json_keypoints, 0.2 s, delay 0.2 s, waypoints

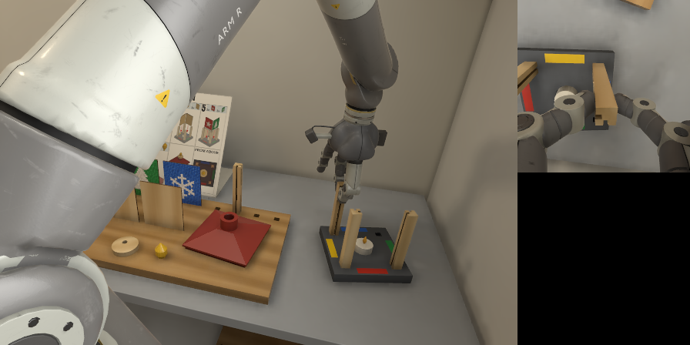R 701 78 148, 7 7 -100, 72 68 9, 12, tips 0 -19 174, 30 100 175, 0 17 177, -30 99 175. Camera 61 -220 537, 67 58 -46, 67 -74 5
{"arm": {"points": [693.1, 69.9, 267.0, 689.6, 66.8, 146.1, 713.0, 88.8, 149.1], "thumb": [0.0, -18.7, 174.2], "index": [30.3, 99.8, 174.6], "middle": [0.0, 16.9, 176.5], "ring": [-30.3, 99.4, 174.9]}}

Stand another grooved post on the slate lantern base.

{"arm": {"points": [693.0, 69.8, 266.1, 693.6, 70.9, 145.7, 708.1, 84.5, 147.5], "thumb": [0.0, -19.8, 174.2], "index": [30.3, 99.5, 174.8], "middle": [0.0, 18.0, 176.7], "ring": [-30.3, 99.2, 175.0]}}
